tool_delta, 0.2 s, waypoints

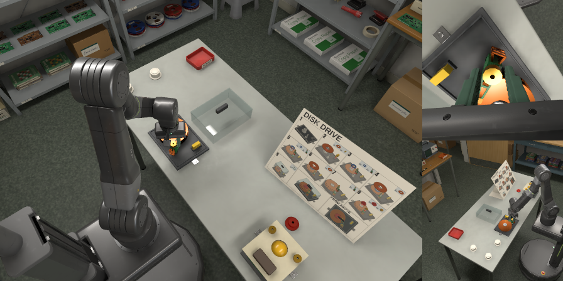R -145 1021 620, 0 100 0, -100 0 -7, 33. Base. Camera 1100, 1 85 53, 100 -1 0

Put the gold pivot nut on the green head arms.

R500500500500500466505 B500500500
